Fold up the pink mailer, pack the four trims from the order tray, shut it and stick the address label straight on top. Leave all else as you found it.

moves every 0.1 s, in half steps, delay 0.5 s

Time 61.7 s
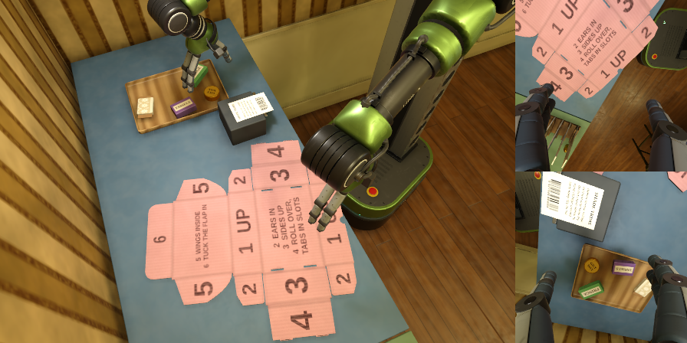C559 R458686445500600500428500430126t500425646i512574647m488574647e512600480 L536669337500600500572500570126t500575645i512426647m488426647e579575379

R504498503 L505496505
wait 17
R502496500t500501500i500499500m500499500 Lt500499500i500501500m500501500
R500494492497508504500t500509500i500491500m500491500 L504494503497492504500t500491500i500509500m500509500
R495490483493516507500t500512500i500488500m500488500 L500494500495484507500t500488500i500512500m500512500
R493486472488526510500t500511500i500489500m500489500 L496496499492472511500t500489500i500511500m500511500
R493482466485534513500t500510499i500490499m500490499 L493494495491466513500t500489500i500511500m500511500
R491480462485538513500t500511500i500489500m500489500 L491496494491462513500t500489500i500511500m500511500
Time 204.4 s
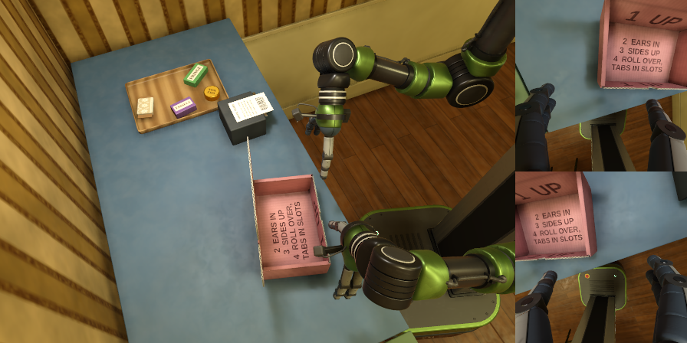C559 R530695383488598485490514599126t500425645i512573646m488574646e618668415 L535695314485598512494487599126t500575646i512427647m488426647e626668304

B500465535
B501455545
B501447553
B502441559
B502437563
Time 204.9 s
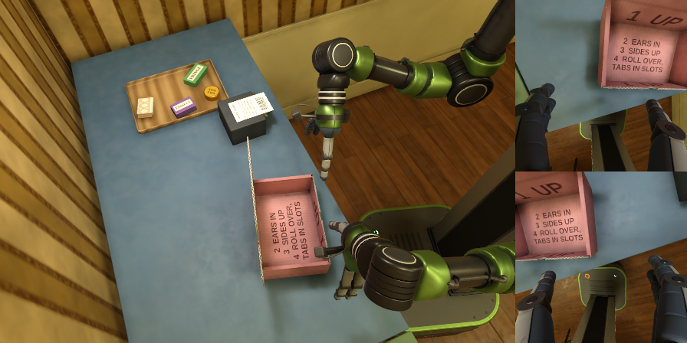C559 R530695383488598485488514598126t500424646i512574647m488574647e616668418 L536696314485598512492487599126t500575646i512427647m488426647e628668308

B502436565
B502438564
B502442560
B502447554
B501455546
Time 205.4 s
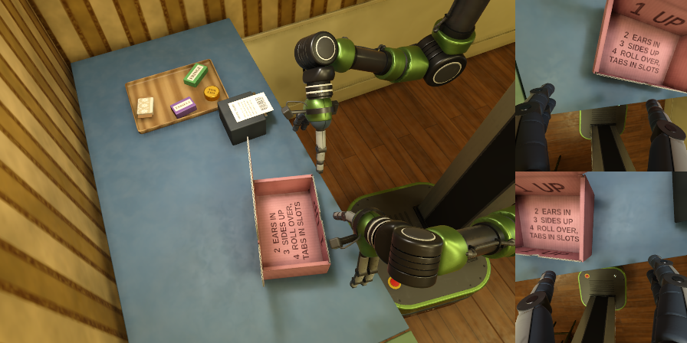C559 R524695388491598483470514594126t500424646i512574647m488574647e600668440 L543695322483598509473487595126t500575646i512427647m488426647e634668335

B501465536
B500476524
B500488512
hold
hold
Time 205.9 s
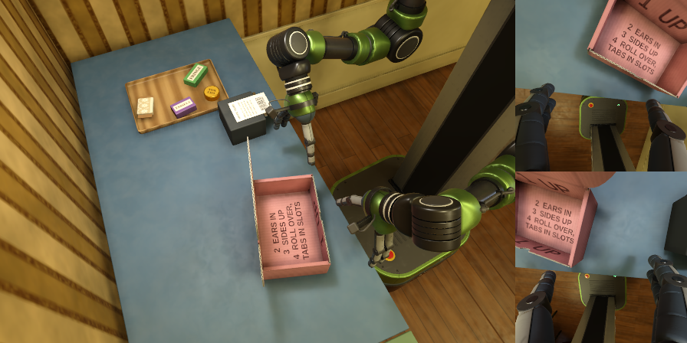C559 R515695392496598481449514585126t500424646i512574647m488574647e579668458 L549695332481598504452487587126t500575646i512427647m488426647e635668363

hold
hold
hold
R475502515502502502500t500506500i500495500m500495500 L508498502498496498500t500495500i500504500m500505500
R446506524503502505500t500512500i500488500m500488500 L517498497498494498500t500488500i500511500m500512500
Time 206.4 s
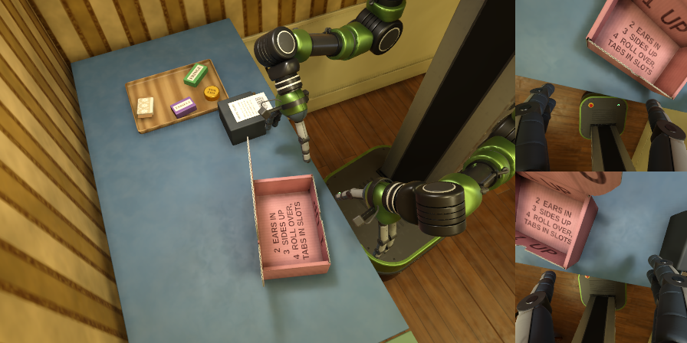C559 R512695392497598481444514582126t500424646i512574647m488574647e574668462 L550695334481598503447487584126t500575646i512427647m488426647e635668369

R415510538506504509500i500488500 L526500493499490496500i500511500m500512500
R395512548508506512500t500510499i500489499m500490499 L531500490499488494500t500490499i500510499m500511499
R386514559510506512500t500510499i500489499m500490499 L535500489499486494500t500490499i500510499m500511499
R384514569510506512500t500511500i500488500m500489500 L539500487500486492500t500489500i500511500m500511500
R389514576510506510500t500512500i500487500m500488500 L543500488498484491500t500488500i500512500m500512500
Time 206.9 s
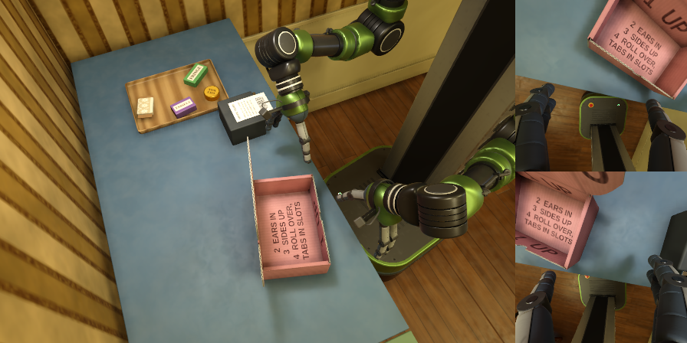C559 R510696393496598481444513582126t500427646i512571647m488571647e573668461 L551695334482598503446488583126t500572646i512429647m488429647e635668369

R394514581510506510500t500512500i500487500m500488500 L547500487498482491500t500488500i500512500m500513500
R399514586511504508500t500512500i500489500m500488500 L547498487498482491500t500489500i500512500m500512500
R402512593511504508500t500510500i500495500m500495500 L548498485498482489500t500489500i500512500m500512500
R407512598509504508500t500505500i500496500m500495500 L548500485498482489500t500488500i500512500m500512500
R414514603509504506500m500498500 L546500485498482489500t500489500i500511500m500505500
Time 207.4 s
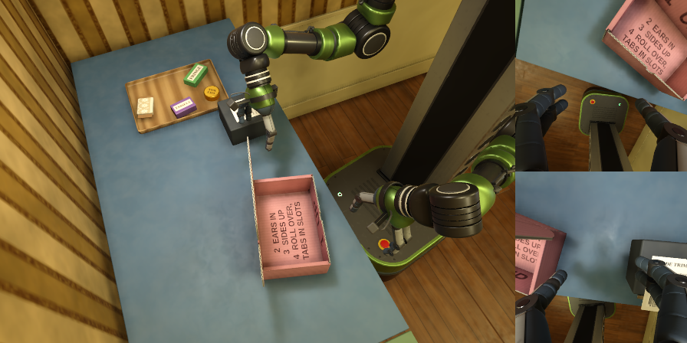C559 R486699405488598487447504585091t500445646i512552646m488554647e560667457 L558696331486599501438491578091t500555646i512446647m488448646e639668372

R422514607509504506500t500508499i500492500m500492500 L547502487498482489500t500495500i500505500m500505500
R427514612509502504500t500503500i500498500m500498500 L547500487498482489500t500499500i500501500m500501500
R434514615509502504500t500509499i500494500m500494499 L548500485498482491500t500494498i500504499m500506499
R439514620510502502500t500497500i500503500m500501500 L548500485498482491500t500498500i500502500m500502500
R445512624510502502500 L546500485498482491500t500494499i500504499m500504499
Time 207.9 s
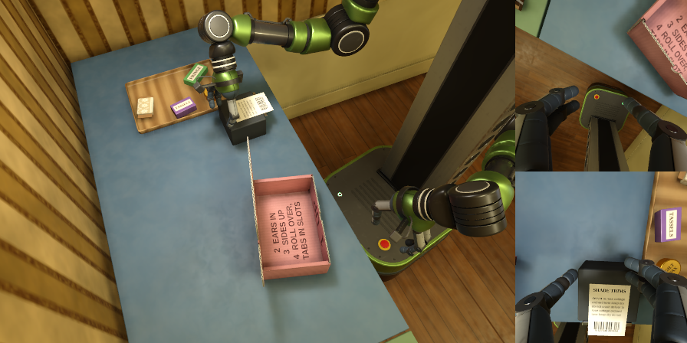C559 R464702425482598495450495586065t500459646i512540646m488542647e547663459 L568696328493600498427497568056t500538646i512464647m488465646e642668376

R453512625508502502500 L544500486498482491500t500501501i500500501m500500501
R460512629508502502500 L537500489500486492500
R467514626506502499500 L533500490499488494500
R474510609506500499500 L526500491499490494500t500501500
R483508584 L522500492499492496500
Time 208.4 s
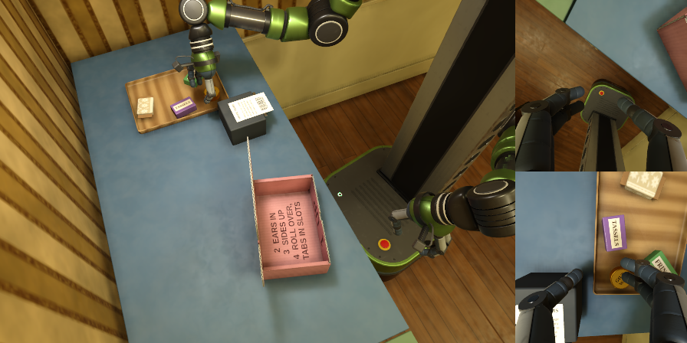C559 R448706451480598501451489587056t500464645i512536646m488537646e536659465 L579696324501600496418503558045t500531645i512469646m488470646e645668380

R492502551504500501500 L515500495
hold
hold
hold
R502498498
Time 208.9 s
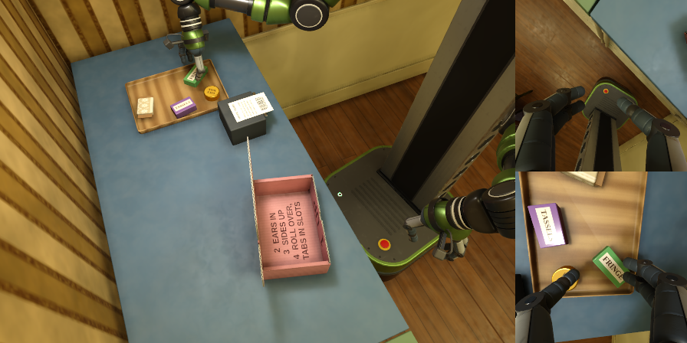C559 R440709478480598506452485586061t500460645i512539646m488538647e527653474 L586696322506600496413508549046t500532646i512469647m488469647e646668382

hold
hold
R502498498 L504500499
R503496496
hold
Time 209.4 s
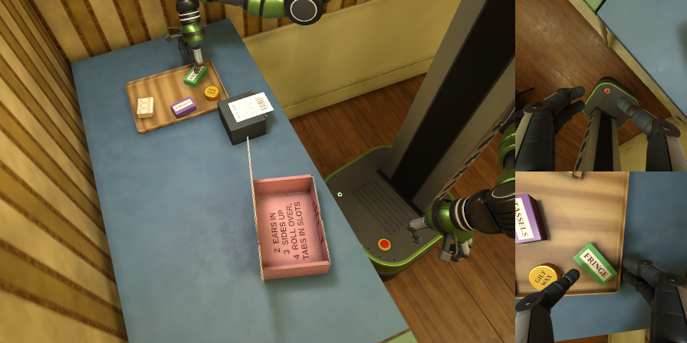C559 R439709482480598507452484586061t500460645i512539646m488538647e526652475 L587696322507600496413509548046t500532645i512469647m488469647e646667382

L504500499
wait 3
R502504498498492500500t500497500i500503500m500503500
R502512498498484500500
R500520498498476498500
R500526498498470498500i500501500
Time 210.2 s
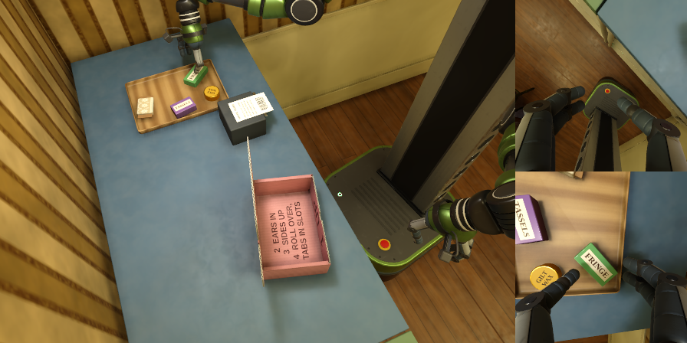C559 R439709482480598507452484586061t500460645i512539646m488538647e526653475 L588696321507600496413509548046t500532646i512469647m488469647e646667382

R498530498496468497500
R498532498495472497500
R500534500493476495500
R500536500493480493500
R500536502493484493500
R502532500493486493500
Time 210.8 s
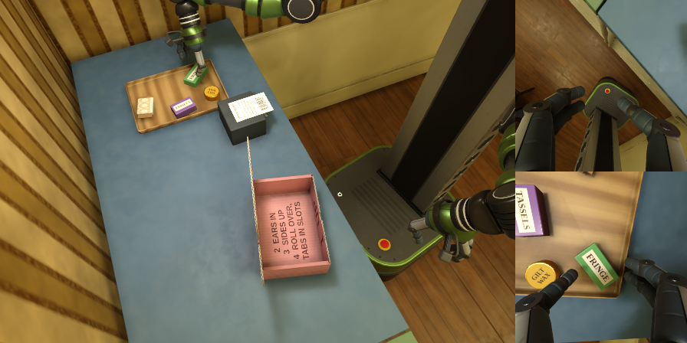C559 R439713481480598503439486578067t500458645i512541646m488541647e523650476 L588696321507600496413509548046t500532646i512469647m488469647e646667382

R504520501
hold
hold
R502498498500500500500
hold
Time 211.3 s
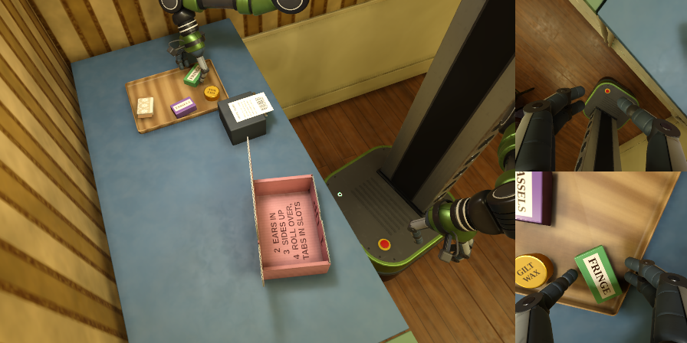C559 R438722481485599495426493567067t500458645i512541646m488541647e514642478 L588696321507600496413509548046t500532646i512469647m488469647e646667382

hold
R502498500t500504500i500496500m500496500
Rt500505500i500495500m500495500
Ri500495500
Rt500505500i500495500m500495500
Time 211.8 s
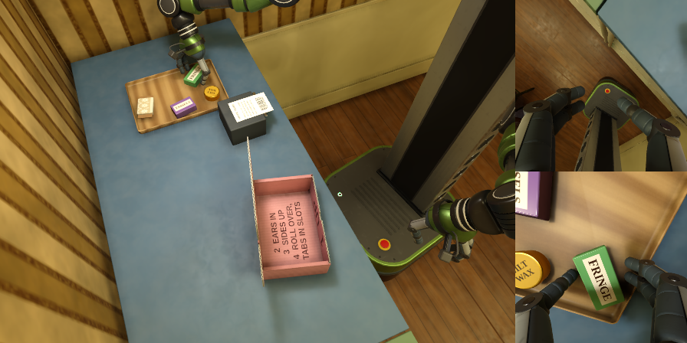C559 R438724481487599493425495565067t500458645i512541646m488541647e512641479 L588696321507600496413508548046t500532646i512469647m488469647e646667382

Rt500505500i500495500m500495500
Rt500505500i500495500m500495500
Rt500505500i500495500m500495500
Rt500505500i500495500m500495500
Rt500505500i500495500m500495500
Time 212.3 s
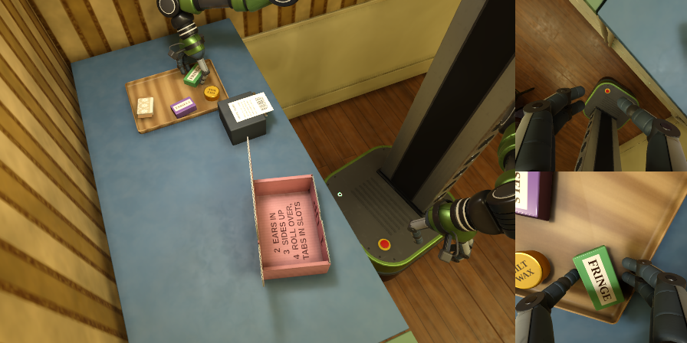C559 R438724481487599493425495565057t500462645i512537646m488536647e512641479 L588696321507600496413509548046t500532646i512469647m488469647e646667382

Rt500499500i500495500m500499500
Ri500495500
Ri500495500m500500499
Ri500495500
Ri500500501m500499500
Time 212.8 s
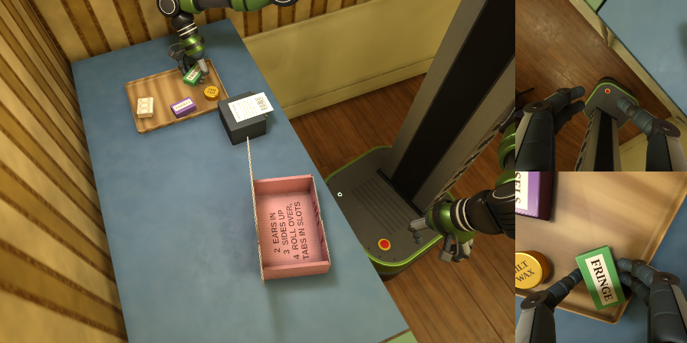C559 R438724481487599493425495565046t500468645i512530646m488531647e512641479 L588696321507600496413509548046t500532646i512469647m488469647e646667382

Rt500504499i500498499m500496499
Rt500509498i500496498m500493499
R502496498500502500500t500511498i500493498m500492499
R502484498502510502500
R502470498504520503500i500492499m500492499
R502456498507530505500i500492498
